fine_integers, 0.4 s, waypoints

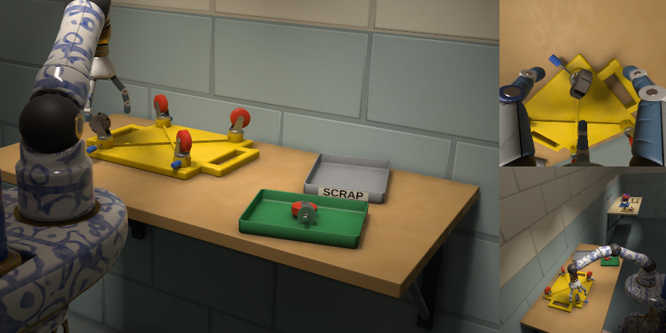R 585 294 131, 0 1 -100, 97 23 0, 128, tips 0 -70 147, 64 37 148, -63 36 147. Base. Camera -862 -819 595, 86 39 -33, 42 -91 3
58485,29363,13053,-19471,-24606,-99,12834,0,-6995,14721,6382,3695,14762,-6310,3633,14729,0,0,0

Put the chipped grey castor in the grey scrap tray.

58348,29585,10195,-19579,-24522,-97,10255,0,-6209,14656,4987,2890,14698,-4764,2725,14668,-4,17,0
